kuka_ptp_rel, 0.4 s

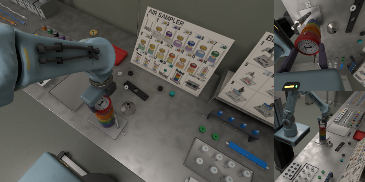R joints -13 15 1 118 -15 55 90, 451 97 202, 0 0 -100, 100 1 0, 62. Torso joints 551. Base. Camera 285 -125 664, 45 26 -86, 55 -83 4

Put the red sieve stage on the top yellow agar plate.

PTP_REL {A1 -0.03, A2 1.48, A3 -0.11, A4 1.37, A5 0.96, A6 -3.41, A7 0.98}
GRIP(56.3)
